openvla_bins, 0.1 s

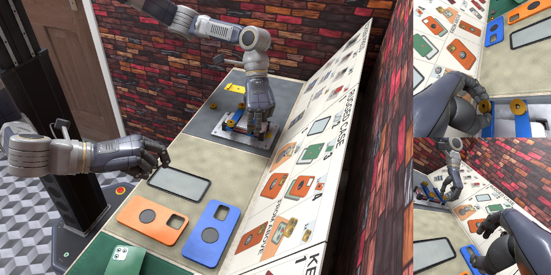R -116 66 679, 53 53 66, 80 -58 -18, 37, tips 15 20 125, 24 73 125, 6 73 125, -10 40 66, -21 39 59. L 129 -34 895, 3 75 66, -5 -66 75, 23, tips 14 -28 124, 24 -65 126, 6 -66 126, -10 -43 56, -22 -42 51. Base. Camera 635, -3 -75 -66

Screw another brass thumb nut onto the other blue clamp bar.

128 128 128 128 128 128 99 128 128 128 128 128 128 128 128 128 128 128 128 128 128 128 128 128 128 127 101 104 81 128 129 128 128 126 128 128 126 128 128 127 129 128 128 128 128 128 128
